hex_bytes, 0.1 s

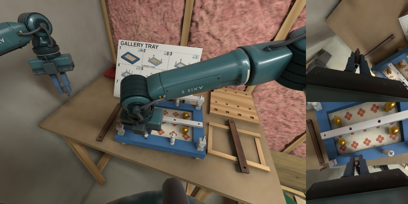R -24 369 279, 6 96 29, 98 1 -22, 14. L -328 296 408, 3 99 -11, 95 1 33, 15. Base. Head 7 41. Camera 482, 0 66 75, 100 0 0

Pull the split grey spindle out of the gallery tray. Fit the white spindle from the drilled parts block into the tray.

7FF7FF815800800800ED6800800800800800800ED5800800800800800
